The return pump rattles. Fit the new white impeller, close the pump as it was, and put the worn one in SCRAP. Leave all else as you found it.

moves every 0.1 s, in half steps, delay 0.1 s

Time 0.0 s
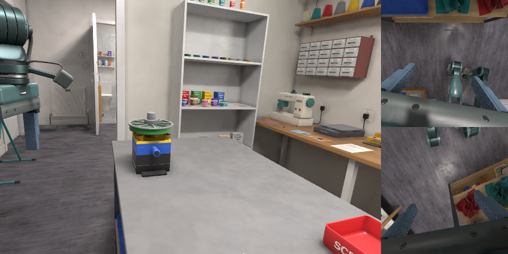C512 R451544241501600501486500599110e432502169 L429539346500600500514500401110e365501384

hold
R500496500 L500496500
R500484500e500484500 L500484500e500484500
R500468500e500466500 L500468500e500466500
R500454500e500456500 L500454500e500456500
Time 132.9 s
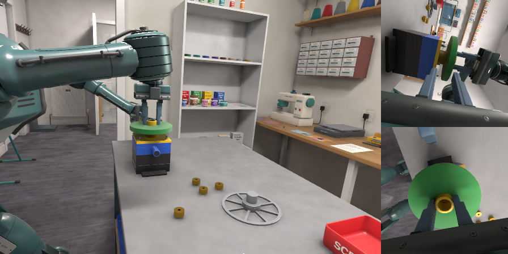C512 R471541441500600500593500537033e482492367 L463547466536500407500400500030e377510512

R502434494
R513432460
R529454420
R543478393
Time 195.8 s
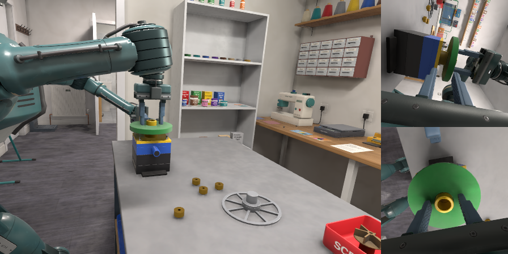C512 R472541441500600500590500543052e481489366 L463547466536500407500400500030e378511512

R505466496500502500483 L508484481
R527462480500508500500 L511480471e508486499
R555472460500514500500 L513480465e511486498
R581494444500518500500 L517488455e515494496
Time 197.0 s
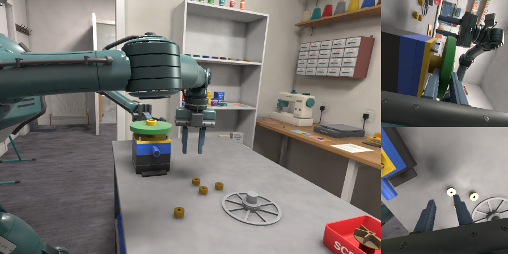C512 R509559415500600500599500512035e488499342 L469543450536500407500400500016e383508510

R519550487500510500500
R510534492
R504518498
R499508502
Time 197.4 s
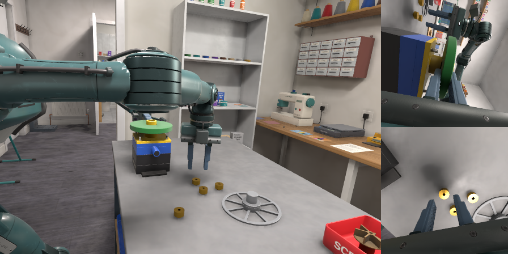C512 R511566413499600500600501507035e489503341 L469543450536500407500400500016e383508510

hold
hold
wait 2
R498514499 L500490500
R500530497500500497500 L500476500
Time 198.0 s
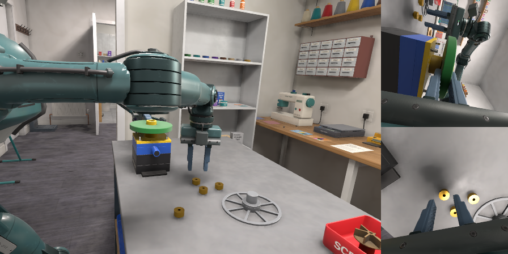C512 R511567413500600500600500507035e489504342 L469543450536500407500400500016e383508511

R500542497 L500462500
R500540500500500500500 L500452500
R500532500 L500450500
R500520500 L502456501
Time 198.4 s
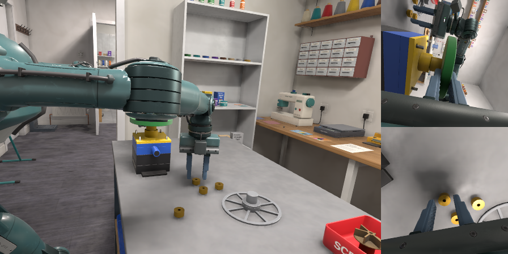C512 R511574413500600500600500507035e489507342 L469536450536500407500400500016e381505511

R500510500 L500474500
R500504500 L500490500
hold
R500500500500500500465 L500500500
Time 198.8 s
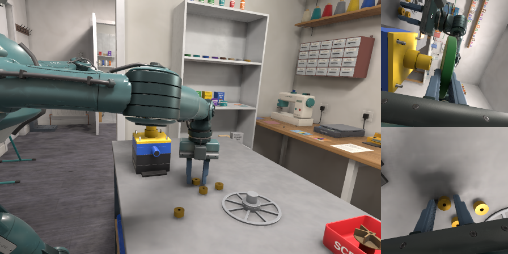C512 R511577413500600500600500507035e489508342 L469530450536500407500400500016e380502511

hold
hold
hold
hold
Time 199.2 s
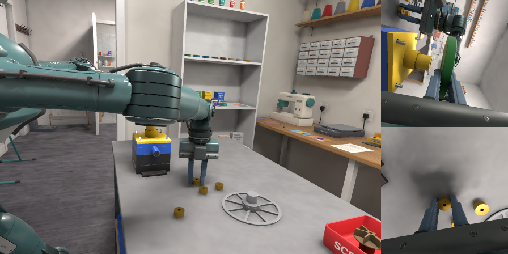C512 R511577413500600500600500507023e489508342 L469530450536500407500400500016e380502511

hold
R500492500 L490502525
R497480500500492500500 L480502552
R488460504500458500500 L470502577
R473444508500422500500 L465506588
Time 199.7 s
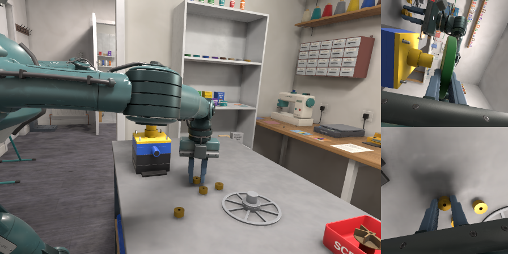C512 R511575413500600500600500510023e489507342 L467530456536500407500400500016e377502512

R460438511500402500500 L461510597
R452440515499394502500 L460514602
R448444518499392502500e498470503 L460520602
R445446520500392503500e497470508 L461526597
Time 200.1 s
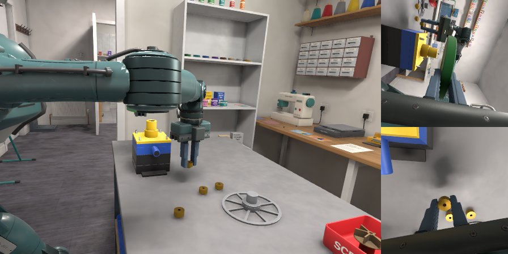C512 R503563415501600500572499569023e488502341 L459532476536500407500400500016e371504514

R443446518500392503500 L464532590
R441448517499392502500 L468534580
R443450518500390500500 L474530568
R440452519500390500500 L480526557
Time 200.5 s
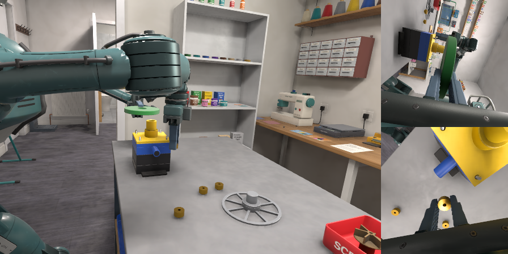C512 R491551419500600500500500600023e488497343 L451538496536500407500400500016e370508514

R440452519499392502500 L484520547
R440452519499392502500e493478527 L486516537
R439456521499392502500e492478529 L492510519
R437462519502396501500e492484529
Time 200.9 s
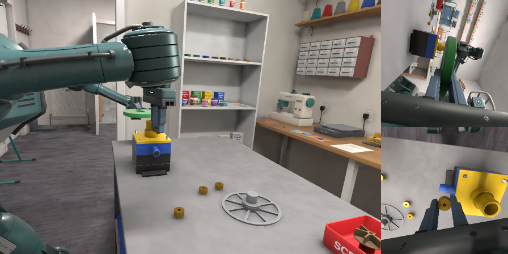C512 R476540424501600500421500561023e486491350 L447543507536500407500400500016e375514513

R445476515500406500500
R456492513500422500500
R474510509499454502500
R490518503
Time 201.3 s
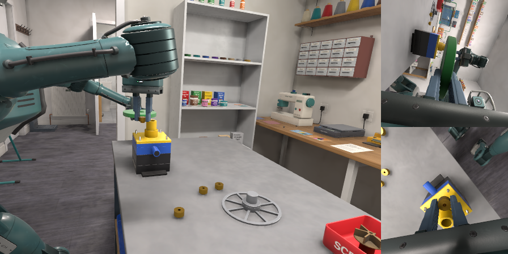C512 R466536427501600500400501506023e485491354 L447543507536500407500400500016e375514513

R500514500
hold
hold
hold
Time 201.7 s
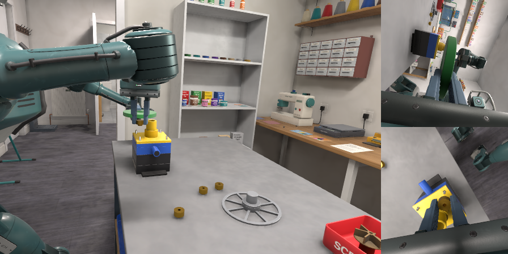C512 R465538427500600500400500499023e485492355 L447543507536500407500400500016e375514513

R500516500
R500532500
R500538500
R500536500
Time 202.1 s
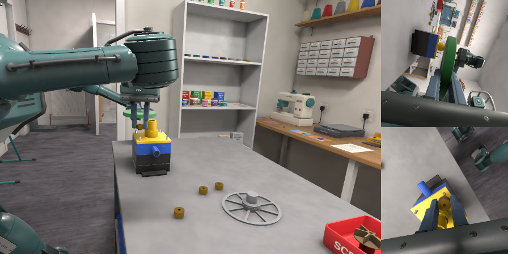C512 R465544427500600500400500500023e486495355 L447543507536500407500400500016e375514513

R500530500
R500522500
R500518500
R500514500
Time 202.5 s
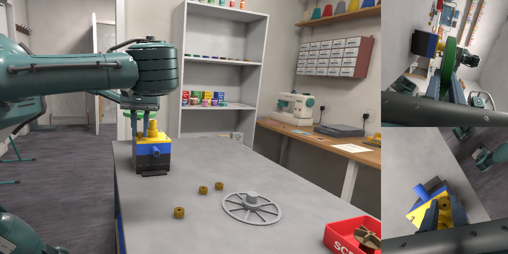C512 R465549427500600500400500500023e486498355 L447543507536500407500400500016e375514513

R500508500
hold
hold
R500506500500550500500
R499506502500600500500
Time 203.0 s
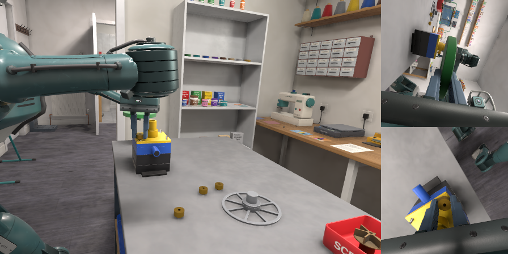C512 R465549427500600500400500500023e486498355 L447543507536500407500400500016e375514513

R499506502501620498500e498486499 L502500501
R499506502501622498500
R500506500501622498500
R499506502498622499500
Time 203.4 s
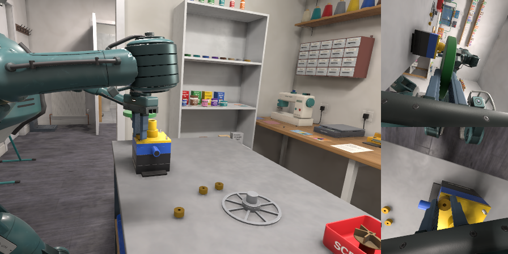C512 R465549427500600500430500571023e486496355 L447543507536500407500400500016e375514513

R499506502498624499500
R499506502500624500500
R499506502500622500500
R499506502498622499500e497484500
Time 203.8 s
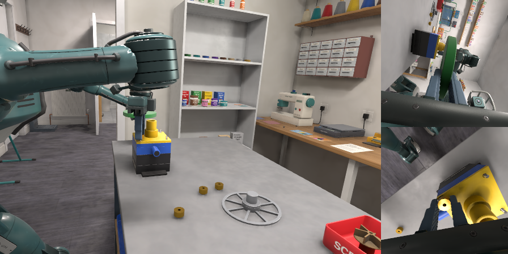C512 R465549427500600500512500599023e486495355 L447543507536500407500400500016e375514513

R499506502498624499500
R499506502498624499500
R499506502498622499500
R499506502500622500500
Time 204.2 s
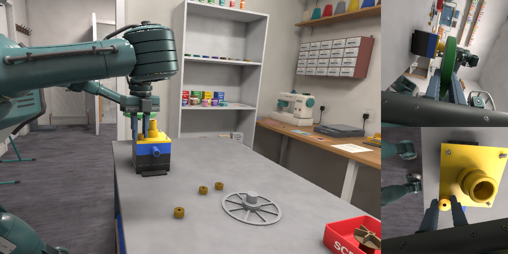C512 R465549427500600500591500542023e485491355 L447543507536500407500400500016e375514513

R499506502500624500500
R499506502498622499500e495482504
R499506502498622499500
R499506502498624499500
